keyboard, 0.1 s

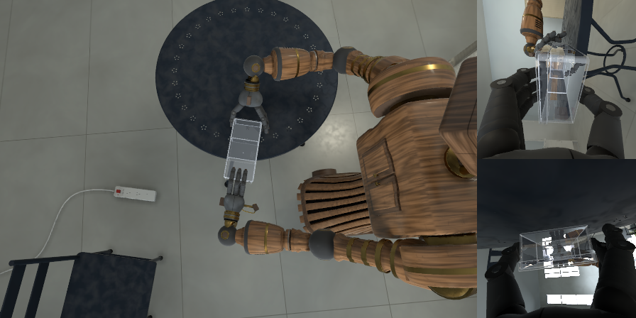R 34 1154 432, -8 66 -75, 98 -8 -18, 104, tips 0 -64 145, 23 78 145, 0 58 147, -23 78 145. L -2 1150 230, 18 0 98, 0 100 0, 50, tips 0 37 145, 23 -30 147, 0 -30 146, -23 -30 146. Camera 1919, 0 97 25, 100 0 0

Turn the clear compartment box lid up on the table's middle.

R> f2 s1 i1 x15 L> f2 s1 x15
